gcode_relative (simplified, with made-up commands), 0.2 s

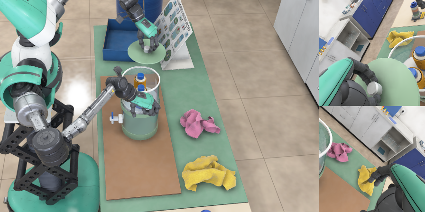R 454 -214 351, 1 0 -100, 99 12 1, 59, tips 15 9 125, 24 84 125, 6 84 125, -10 41 66, -22 39 60. L 491 128 408, 0 1 -100, -81 58 0, 22, tips 14 -28 124, 24 -66 125, 6 -66 125, -10 -42 56, -22 -42 51. Base. Camera 347 -1291 1536, 11 68 -72, 99 -10 5

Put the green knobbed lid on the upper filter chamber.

T1 G91 G1 X0.0 Y0.0 Z0.0 A0.0 B0.0 C0.0 S59.8
T2 G91 G1 X-6.7 Y-47.1 Z3.6 A0.0 B0.0 C0.0 S7.9
T2 M100 (thumb) 1.4 -0.7 0.1
T2 M100 (ring) 0.1 -1.1 -0.6
